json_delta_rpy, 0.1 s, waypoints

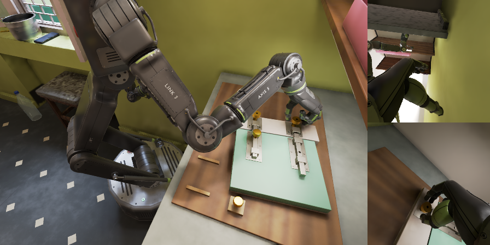R 516 -423 872, -1 0 -100, 80 -60 -1, 34, tips 15 22 125, 24 71 125, 7 72 126, -10 40 65, -21 39 59. L 228 188 797, 62 28 73, -45 89 3, 96, tips 15 12 123, 21 -106 124, 4 -106 125, -13 -107 122, -28 -104 102. Base. Camera -2 -711 1344, 24 65 -72, 92 -38 -3

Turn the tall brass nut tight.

{"right": {"position": {"x": -0.3, "y": -0.3, "z": 0.1}, "rotation": {"roll": 0.1, "pitch": -0.1, "yaw": -0.2}, "grip": 0.21, "thumb": {"thumb_x": 0.0, "thumb_y": 10.0, "thumb_z": 0.0}, "index": {"index_x": 0.0, "index_y": -9.0, "index_z": 0.0}, "middle": {"middle_x": 0.0, "middle_y": -9.0, "middle_z": 0.0}, "ring": {"ring_x": 0.0, "ring_y": -0.1, "ring_z": 0.7}, "little": {"little_x": 0.1, "little_y": 0.1, "little_z": 0.7}}, "left": {"position": {"x": 0.2, "y": -0.2, "z": 0.0}}, "base": {"forward": -0.3, "left": -0.1, "turn_left": 0.0}}
